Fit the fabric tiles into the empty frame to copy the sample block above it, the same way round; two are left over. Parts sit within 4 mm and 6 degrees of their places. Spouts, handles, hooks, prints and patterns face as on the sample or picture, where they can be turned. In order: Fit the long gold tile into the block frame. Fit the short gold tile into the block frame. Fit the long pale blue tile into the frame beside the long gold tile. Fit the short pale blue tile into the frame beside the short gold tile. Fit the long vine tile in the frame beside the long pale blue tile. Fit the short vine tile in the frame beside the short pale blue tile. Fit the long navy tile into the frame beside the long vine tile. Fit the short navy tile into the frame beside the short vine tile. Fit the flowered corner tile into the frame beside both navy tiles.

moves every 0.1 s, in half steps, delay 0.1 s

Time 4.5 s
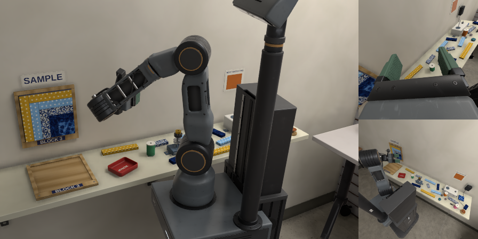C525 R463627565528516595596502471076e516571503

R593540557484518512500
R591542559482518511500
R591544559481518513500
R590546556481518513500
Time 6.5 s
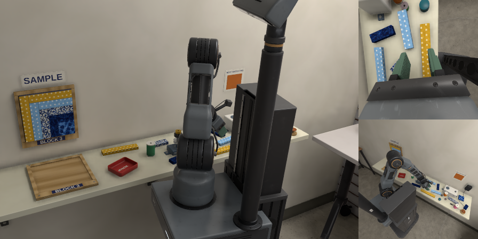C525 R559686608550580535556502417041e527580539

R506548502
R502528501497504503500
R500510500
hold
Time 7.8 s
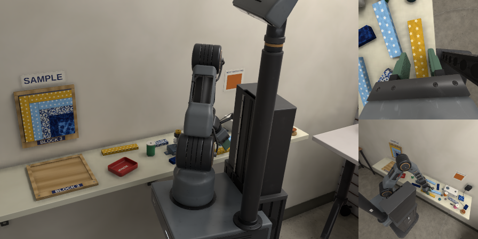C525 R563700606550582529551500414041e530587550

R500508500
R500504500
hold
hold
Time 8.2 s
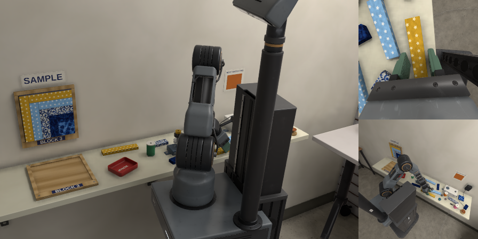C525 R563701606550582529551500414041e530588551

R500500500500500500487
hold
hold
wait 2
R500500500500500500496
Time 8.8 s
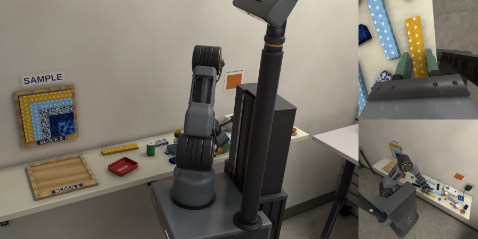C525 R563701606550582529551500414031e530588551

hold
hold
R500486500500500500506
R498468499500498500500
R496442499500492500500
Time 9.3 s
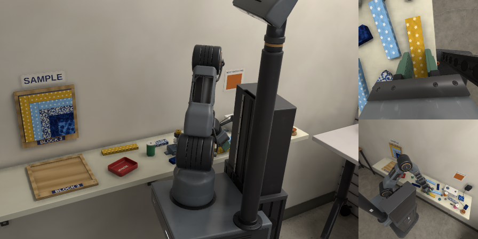C525 R563699606550582530551500414030e530586548

R490424499500486500500
R464420489500480500500
R432426477500478500500
R409440468500476500500
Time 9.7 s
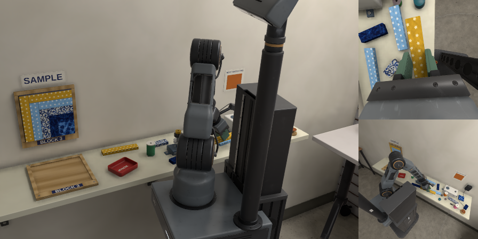C525 R555683604546581536562500421030e526577533

R402452464499476502500
R396460462499476502500
R395464462500476500500
R394468464500476500500
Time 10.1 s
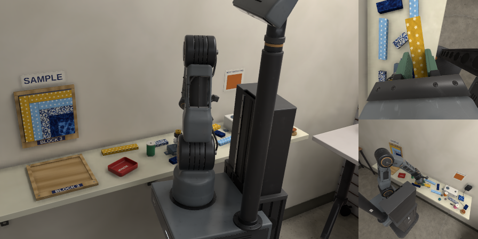C525 R534674597539581543574500433030e520572517

R394470464499476502500
R393472461498476501500
R391474461498474499500
R389482460500474500500
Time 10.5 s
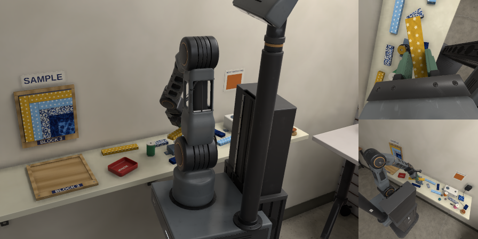C525 R512668589530582549585500447030e520571506

R391490461500476500500
R389502460499476502500
R389512460499476502500
R389518460500476500500
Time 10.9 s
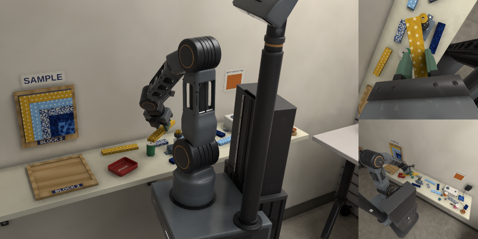C525 R492667582522582553592500461030e520571505

R389518460500476500500
R389520460499476502500
R389520460499474502500
R387522460500474500500
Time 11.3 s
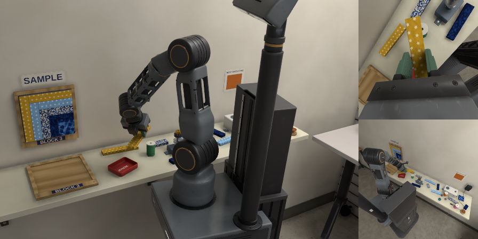C525 R469670574513581557597500477030e513571509

R389522460500476500500
R387522460499476502500
R387522460499474502500
R389522460500474500500
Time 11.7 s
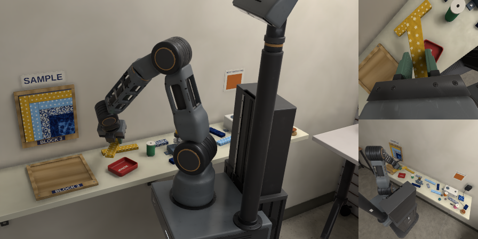C525 R446674566503582558600500495030e501574512

R387522458500476500500
R389522458499476502500
R387524458499474502500
R389524460500474500500
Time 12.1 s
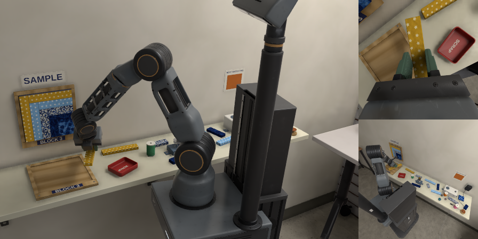C525 R420679556491582557599500515030e484581512

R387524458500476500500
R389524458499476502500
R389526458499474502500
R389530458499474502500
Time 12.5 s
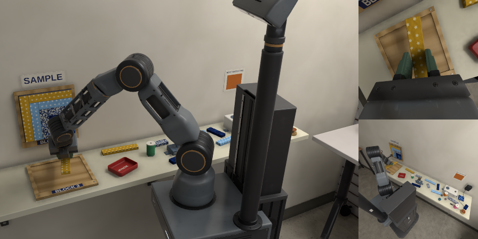C525 R398684548482582555595500532030e471590510

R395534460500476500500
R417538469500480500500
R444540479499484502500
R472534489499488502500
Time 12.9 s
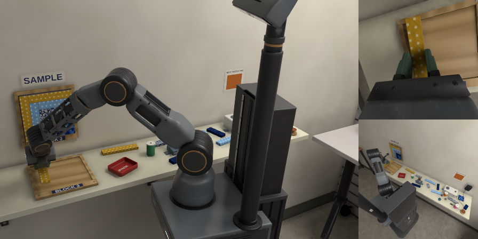C525 R380691542474582551589500545030e461600508

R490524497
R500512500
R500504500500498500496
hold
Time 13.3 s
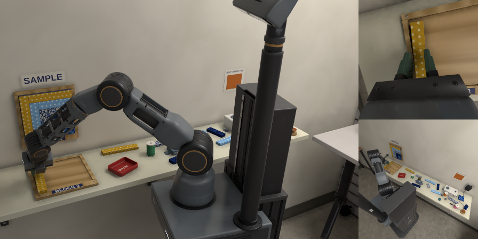C525 R379694541472582550588500548026e459602508

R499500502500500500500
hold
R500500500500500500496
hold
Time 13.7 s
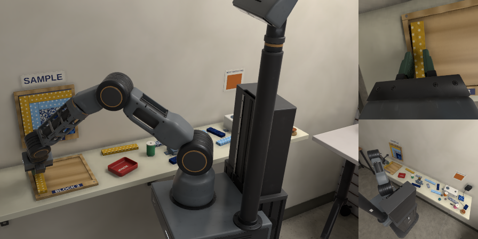C525 R379694541472582550588500548018e459602508

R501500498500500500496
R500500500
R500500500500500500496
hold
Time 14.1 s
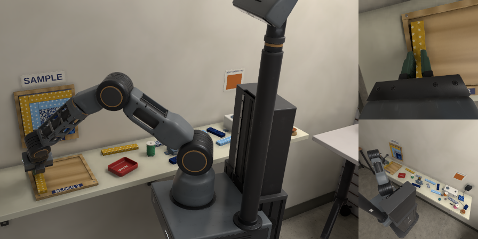C525 R379694541472582550588500548010e459602508

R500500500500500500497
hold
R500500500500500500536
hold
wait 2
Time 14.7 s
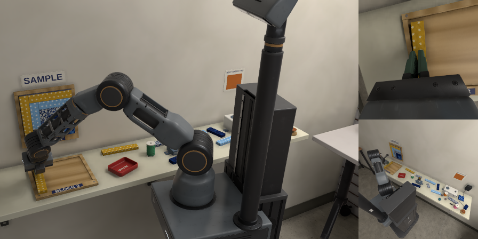C525 R379694541472582550588500548005e459602508

hold
hold
hold
hold
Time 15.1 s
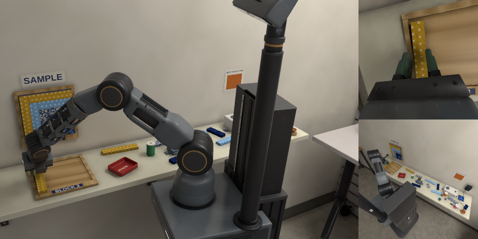C525 R379694541472582550588500548036e459602508

hold
R500502500498502499500
R502506501498506499500
R501512502496508499500
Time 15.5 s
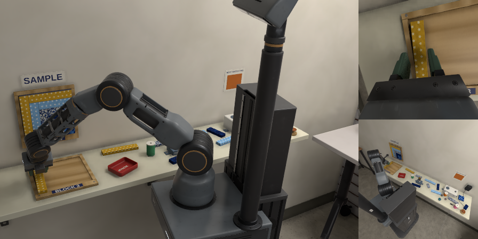C525 R379695541473582550588500547040e459603509

R501518502496508499500
R501518502
R502516501
R500510500500502500500
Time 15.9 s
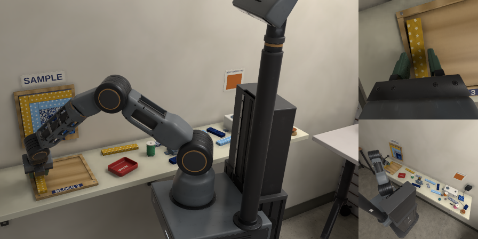C525 R379698542475583550590501544040e458605509

R500508500
hold
hold
R500500500500498500487
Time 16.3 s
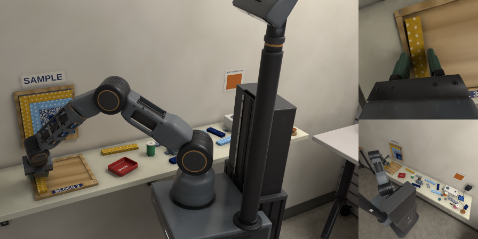C525 R379699542476583550590501543040e457606509

hold
R500500500500500500500
hold
hold
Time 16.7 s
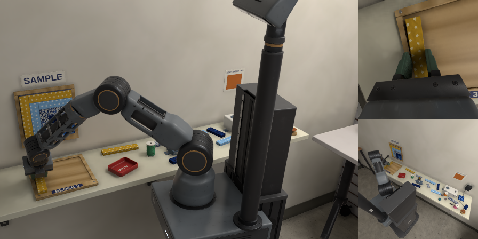C525 R379699542476583550590501543030e457606509

hold
R500500500500500500497
R500500500500500500497
R500500500500500500497
R500500500500500500497
R500500500500500500497
R500500500500500500496
R500490500
R500476500
R496468505502496501500
R492470512504490501500
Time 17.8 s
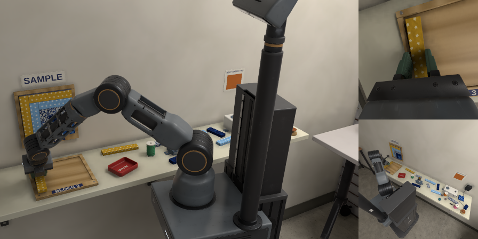C525 R379696542475583550590501543030e458604509

R492484514504490501500
R495500509504494501500
hold
R498504499
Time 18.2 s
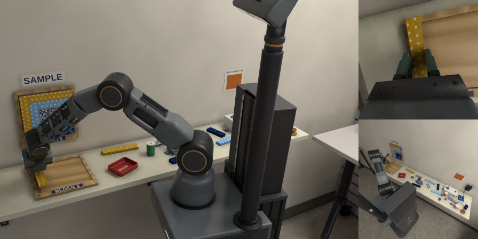C525 R378693544472582550588500548030e459603510

hold
hold
R502506501
R502514501
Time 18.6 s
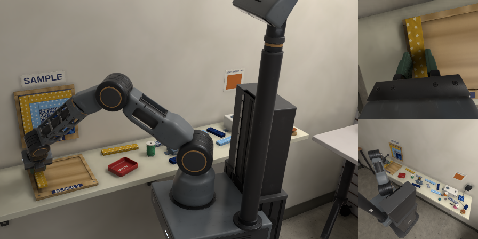C525 R378694544472582551588500548030e459603510

R502518501
R500516500499500502500
R500514500
R498512499
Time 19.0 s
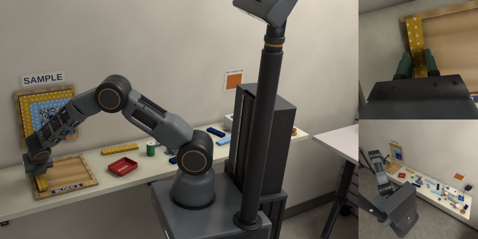C525 R378698544471581550587501549030e458605510

R498510499
R499508498
R499506498
R498502499500500500510
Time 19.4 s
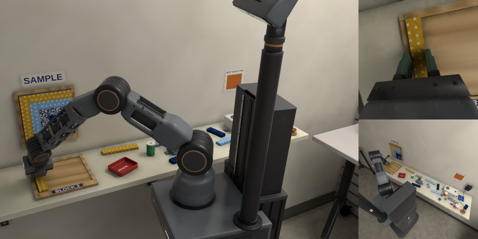C525 R378700544471581550587501548030e457606510

R498502499500500500505
hold
hold
hold
hold
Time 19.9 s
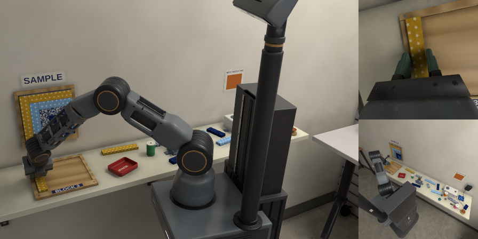C525 R377700544472582550587501548035e457607510

hold
hold
R500486500
R503474503500498500506
R516468515502484499500
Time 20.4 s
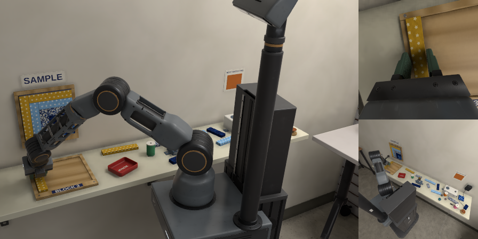C525 R377698544471582550587501549035e458605510

R534474533507468498500
R553478552507456496500
R568482560506450495500
R574484566504448495500
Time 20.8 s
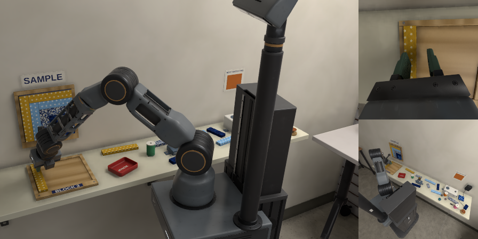C525 R385693551462580546573496568041e467595516

R576488567503448497500
R576488567501450498500
R577490565499454498500
R578494567499456498500
